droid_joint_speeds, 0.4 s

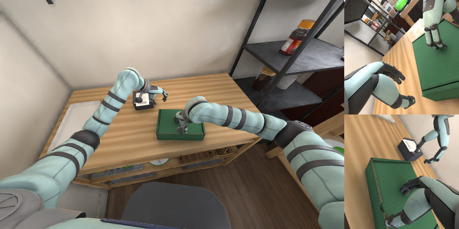R joints 64 34 -63 112 75 -94 77, 426 -1 892, -13 -9 -99, 80 58 -16, 62, tips 13 2 105, 18 76 105, 3 75 105. L joints 46 29 -17 93 87 -96 5, 551 123 929, 7 -3 -100, -51 86 -6, 39, tips 13 -13 104, 18 -65 105, 4 -65 105. Torso joints 253. Base. Head 6 46. Camera 129 8 1372, 61 7 -79, 10 -99 -1

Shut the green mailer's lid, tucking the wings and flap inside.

[0.02, 0.02, 0.02, 0.05, -0.01, -0.01, 0.04, 0.19, 0.000, 0.000, 0.000, 0.000, 0.000, 0.000, 0.000, 0.003, 0.000, -0.02, 0.01, 0.00, 0.04, -0.01, 0.00, 0.02, 0.51, 0.000, 0.000, 0.000, 0.000, 0.000, 0.000, 0.000, 0.000, 0.000, 0.000, 0.000, 0.000, 0.000, 0.00, 0.00]
